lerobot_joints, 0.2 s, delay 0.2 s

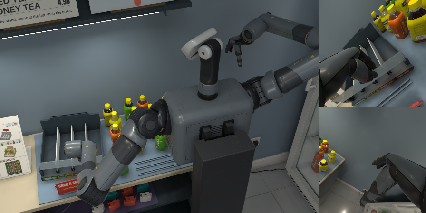R joints 49 130 -42 128 -73 47 -153, 440 -299 497, 0 0 -100, 100 -1 0, 96, tips 17 -13 122, 29 106 123, 6 107 125, -18 107 121. L joints -31 51 0 109 43 -32 0, 400 478 111, 6 7 -100, -99 12 -5, 0, tips 16 -39 123, 24 -54 125, 6 -54 124, -13 -42 57. Torso joints 917. Camera -858 415 1476, 73 -20 -66, -28 -96 -3
{"right_j1.pos": 48.7, "right_j2.pos": 130.3, "right_j3.pos": -42.4, "right_j4.pos": 128.0, "right_j5.pos": -73.1, "right_j6.pos": 47.0, "right_j7.pos": -152.8, "right_grip.pos": 100, "right_thumb_x.pos": 16.9, "right_thumb_y.pos": -12.7, "right_thumb_z.pos": 121.9, "right_index_x.pos": 29.1, "right_index_y.pos": 106.0, "right_index_z.pos": 123.5, "right_middle_x.pos": 5.6, "right_middle_y.pos": 107.0, "right_middle_z.pos": 124.6, "right_ring_x.pos": -18.0, "right_ring_y.pos": 106.8, "right_ring_z.pos": 121.1, "left_j1.pos": -31.2, "left_j2.pos": 51.2, "left_j3.pos": 0.0, "left_j4.pos": 108.5, "left_j5.pos": 43.0, "left_j6.pos": -32.3, "left_j7.pos": 0.0, "left_grip.pos": 0, "left_thumb_x.pos": 16.3, "left_thumb_y.pos": -39.2, "left_thumb_z.pos": 122.8, "left_index_x.pos": 24.1, "left_index_y.pos": -53.7, "left_index_z.pos": 124.7, "left_middle_x.pos": 5.6, "left_middle_y.pos": -53.7, "left_middle_z.pos": 124.0, "left_ring_x.pos": -13.5, "left_ring_y.pos": -42.1, "left_ring_z.pos": 57.1, "t1.pos": 916.8}

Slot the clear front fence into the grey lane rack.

{"right_j1.pos": 48.7, "right_j2.pos": 130.4, "right_j3.pos": -42.6, "right_j4.pos": 128.1, "right_j5.pos": -73.0, "right_j6.pos": 46.9, "right_j7.pos": -152.9, "right_grip.pos": 100, "right_thumb_x.pos": 16.8, "right_thumb_y.pos": -12.7, "right_thumb_z.pos": 121.9, "right_index_x.pos": 29.1, "right_index_y.pos": 105.9, "right_index_z.pos": 123.5, "right_middle_x.pos": 5.6, "right_middle_y.pos": 107.0, "right_middle_z.pos": 124.6, "right_ring_x.pos": -18.0, "right_ring_y.pos": 106.8, "right_ring_z.pos": 121.1, "left_j1.pos": -30.4, "left_j2.pos": 52.8, "left_j3.pos": -0.7, "left_j4.pos": 106.9, "left_j5.pos": 47.9, "left_j6.pos": -31.1, "left_j7.pos": -1.7, "left_grip.pos": 0, "left_thumb_x.pos": 20.4, "left_thumb_y.pos": -64.6, "left_thumb_z.pos": 111.1, "left_index_x.pos": 23.1, "left_index_y.pos": -38.0, "left_index_z.pos": 117.2, "left_middle_x.pos": 5.6, "left_middle_y.pos": -42.0, "left_middle_z.pos": 117.2, "left_ring_x.pos": -13.5, "left_ring_y.pos": -43.1, "left_ring_z.pos": 56.1, "t1.pos": 916.8}
